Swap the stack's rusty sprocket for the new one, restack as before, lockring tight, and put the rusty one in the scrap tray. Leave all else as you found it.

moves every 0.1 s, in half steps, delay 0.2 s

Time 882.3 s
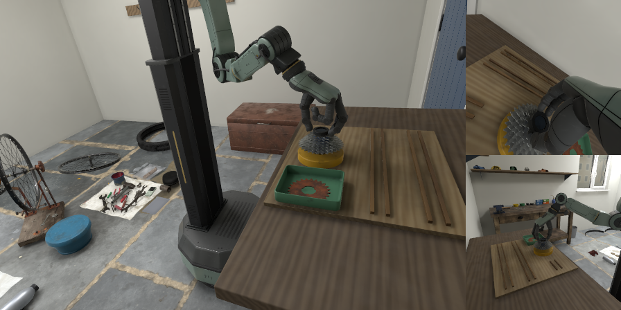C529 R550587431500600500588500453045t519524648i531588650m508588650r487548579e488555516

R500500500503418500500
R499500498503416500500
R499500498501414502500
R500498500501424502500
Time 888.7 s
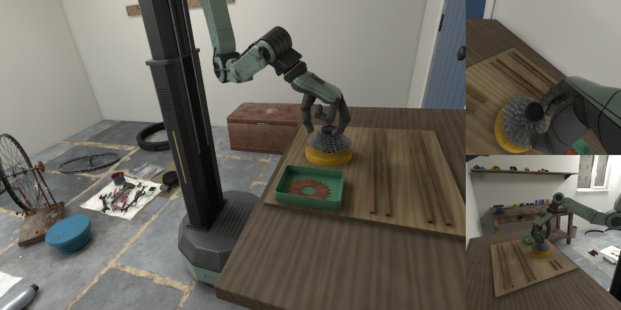C529 R551587429500600498594500465052t519523649i530600651m508590650r487551570e489554513

R486500512504410502500i501473496
R483500511504410502500i501470495m498500500
R480504514505420503500i503468494
R477508516504436505500i504468494
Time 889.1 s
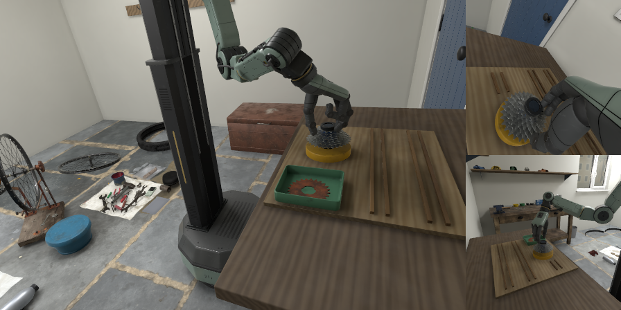C529 R552586429501600498596500526052t519523649i528601651m509588650r487551570e494547497

R479508515504460505500i504474495
Ri503492499r500499502
R498496507i501512504r500499503
Ri500517504r500499504
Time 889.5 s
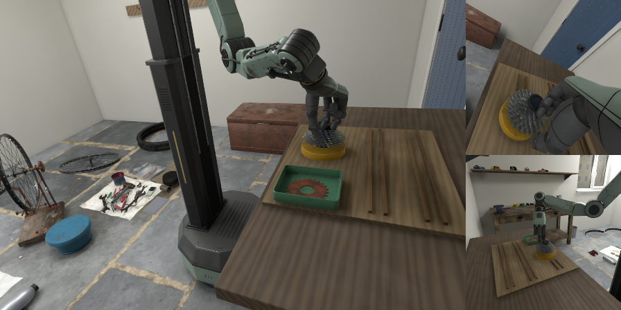C529 R550587430501600500577499564036t519523649i530569645m508589650r487551570e498540487

Rt500502500i500508504m501499501r500499508
Rt500506500i501505504m501495501
Rt500507500i501505503m500492500r500499504
R504504505500502503500t500506500
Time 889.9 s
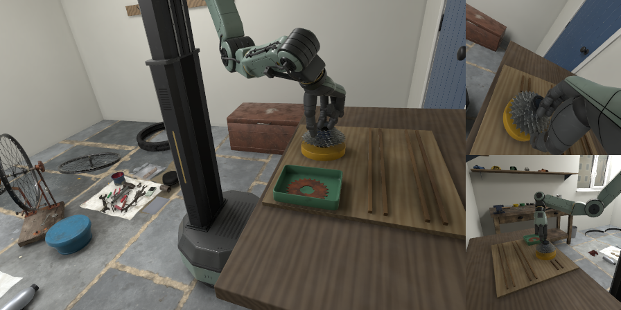C529 R549586431501600500575500566038t519524649i530573646m508588650r487549574e498540486

R503504503500508503500t500506500m500494500
R501504502501526502500t500502500i501506502m500499500
R501504502500546500500t500506499i501504502m500497499r500500498
R503504503500568500500t500502500i501508502m500499500r500501500
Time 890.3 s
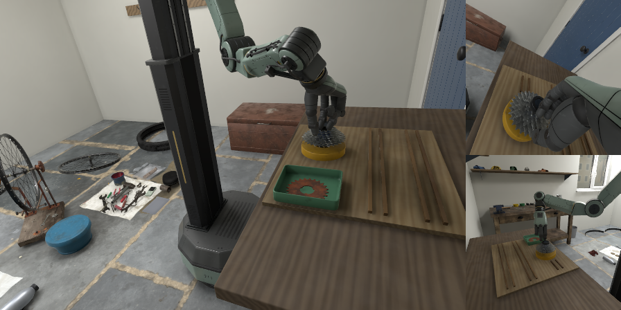C529 R550586431500600500576500565024t519532649i530571648m508580650r487548580e499540486

R503504503500584500500t500501500i501510503r500500501
R504504505500588500500i501512503r500500501
R504504505500586500500i502513503
R503504503500582500500i501511502
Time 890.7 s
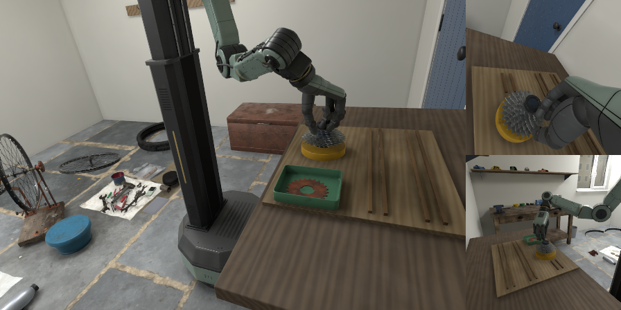C529 R549586431500600500595500531019t520535648i530569648m508578650r487549579e493548498

R501502502500576500500i501506501
R500500500500572500500i500497499
R500500500498570501500i500494499
R500500500498568501500
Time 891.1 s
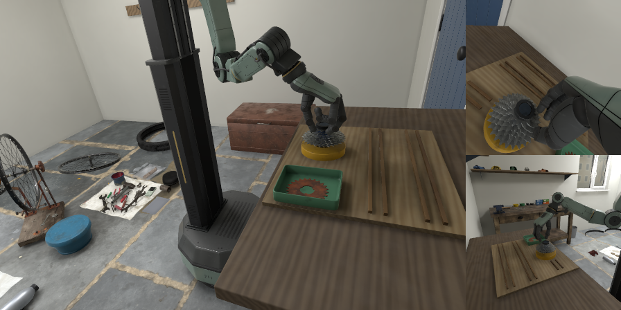C529 R550587431500600501592500462027t519535649i531584651m508578650r487548580e489554514

R503500500499566498500
R503500500499566498500
R500500500498566501500
R500500500498564501500
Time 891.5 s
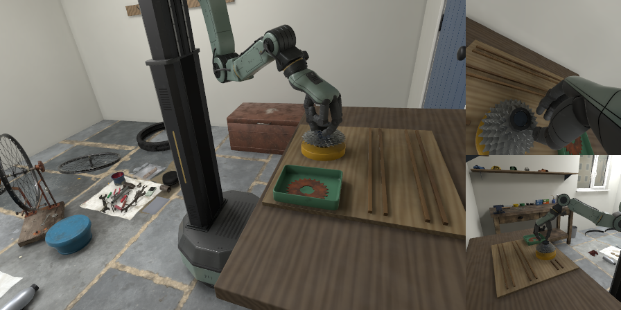C529 R550587431500600501561500421024t519535649i531578650m508578650r487548580e488557523

R502500499500564500500
R502500499501566502500
R503500500500570503500
R503500500498572501500
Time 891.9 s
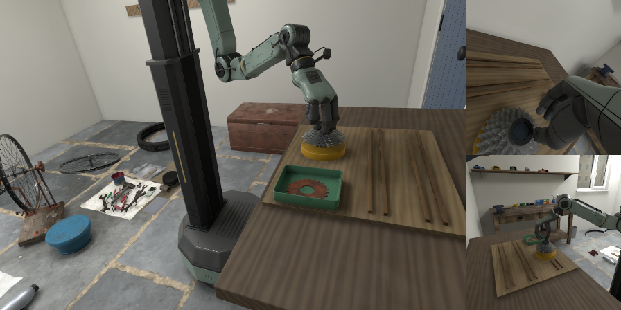C529 R549587431501600500516500401025t518534649i531578650m508578650r487548580e490557525

R506500500500576500500t506499501
R508500501501580502500t508498501
R508500501501582502500t509494502
R507500502501574502500t507491502
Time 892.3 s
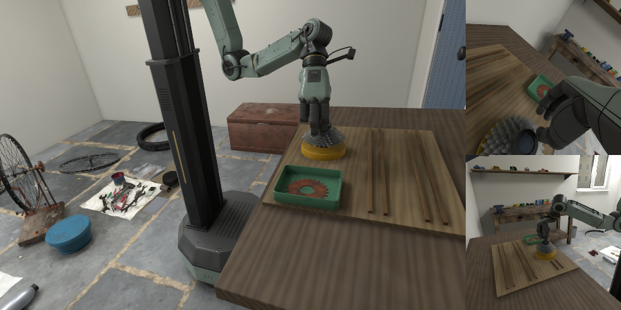C529 R548587431500600500462500408019t514540647i531578650m508578650r487548580e498554520

R505500503501560502500t505490502
R503500503501534502500t502490502
Rt499491502
Rt497493501
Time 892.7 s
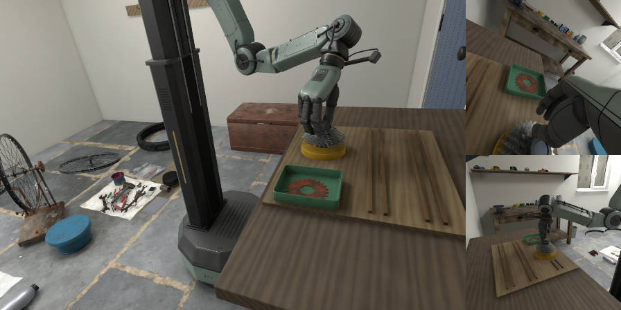C529 R549587431500600499419499441021t524538648i531578650m508578650r487548580e510548510

Rt496494501
R503500503502500499500t495494501i500501500m500501500
Rt494490500i500504500m500505500
Rt493485500i500508500m500508500
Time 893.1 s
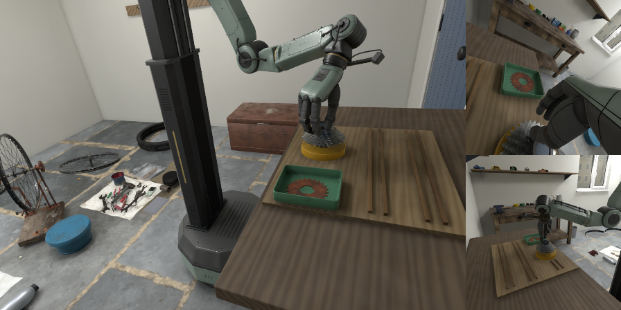C529 R549587431499600499416499445025t525534649i531578650m508578650r487548580e512547509

Rt492482499i500509500m500509500
Rt491483499
Rt490486499
Rt489490500
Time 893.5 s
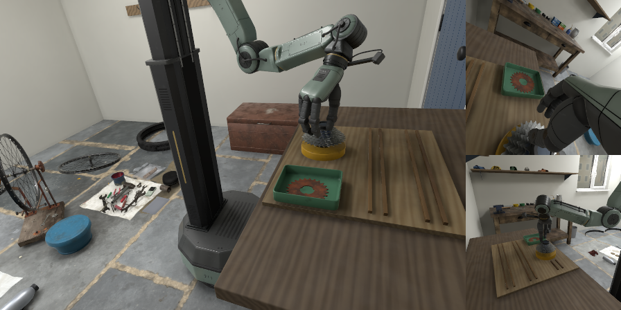C529 R550587430500600499416500446040t525526649i531585650m508586650r487548580e512547509

Rt489494500
Rt488498500
R498500507503496500500t488501499
R497500505503492500500t487503499
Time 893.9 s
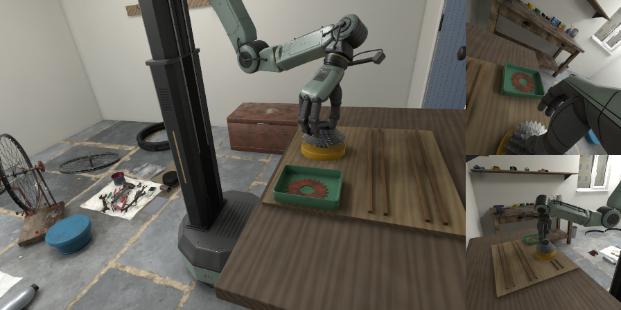C529 R550587430500600499416500446054t523515649i531588650m508588650r487548580e512547509

R497500505501474502500t487505499
R495500507501454502500t486506499
R492502509503434500500t485507498
R491504511503418500500t483507498
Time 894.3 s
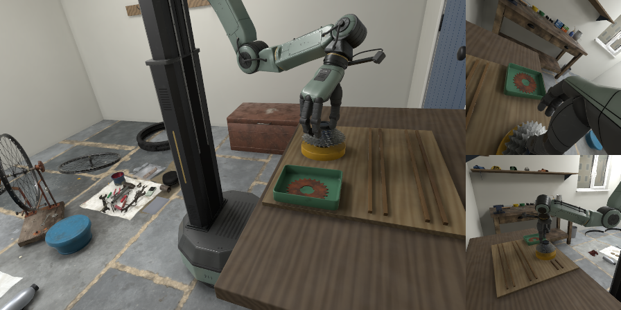C529 R551587430500600499420500439053t523516649i531588650m508588650r487548580e511548510

R485504513501414502500t479506497
R480504514500416503500t477504498
R478508514500418503500t472501498
R482508513501422502500t471490500
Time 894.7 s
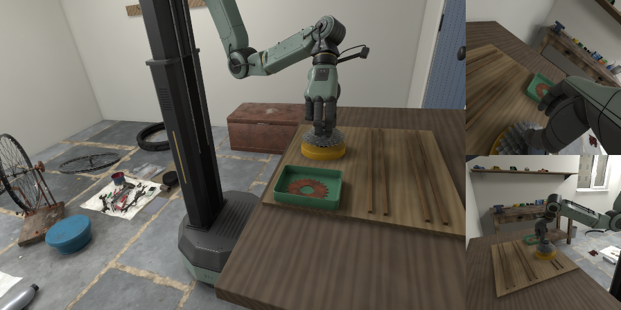C529 R553586430501600500462500407044t534525648i531588650m508588650r487548580e501553518

R494504508500426500500t484485501
R503500500499432498500t505494502
R503502497499434498500t515498502
R500500497499434498500t515500502
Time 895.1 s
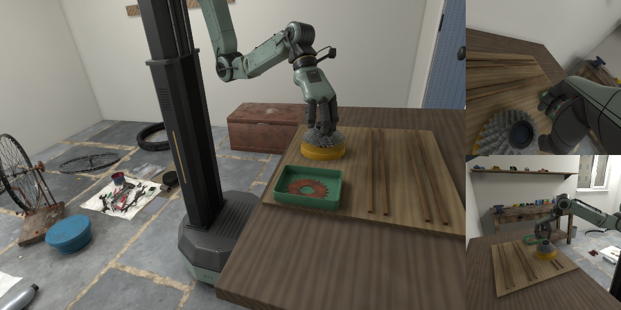C529 R549587431499600501519501402043t503526646i531588650m508588650r487548580e490557524

R497498500499436498500t508501501
R497498500502436499500
R500498500502434499500
R502500499500430500500t501500500
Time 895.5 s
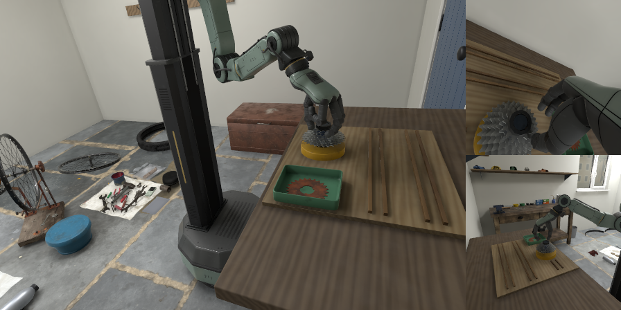C529 R550587431499600499564500423045t518524649i531588650m508588650r487548580e487557523

R500500497500430500500
R499498498502426499500
R497498500503420500500
R499500498503418500500
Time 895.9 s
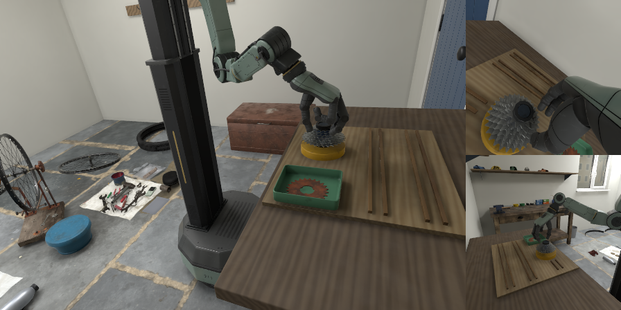C529 R550587431499600499594500465045t519524649i531588650m508588650r487548580e489554513

R502500499503416500500
R500500503501414502500i500499500
R498500507501424502500i501498500
R495500512504440502500
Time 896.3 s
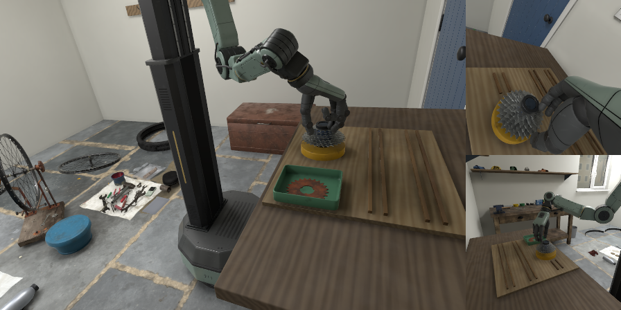C529 R550587431500600499598500519046t519524649i530590650m508588650r487548580e493547497

R490500516504462502500i505495500
Ri506494499
Ri507494499
Ri507494499
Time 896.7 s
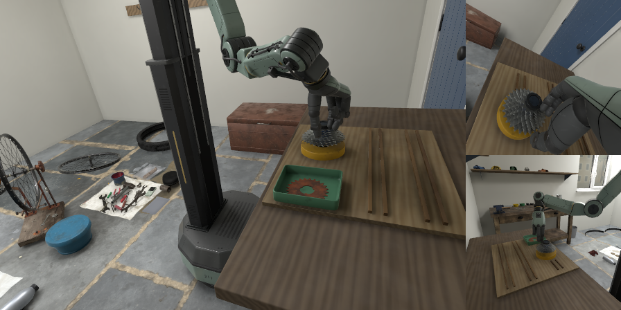C529 R552586429502600499577499564046t519524649i525591650m508588650r487548580e499540486

R489500512t500501500i505498500m500499500
Rt500505500i503497500m500495500
R488500513503496503500i502494500m500494500
R488500513503498503500t500505500i502491500m500494500
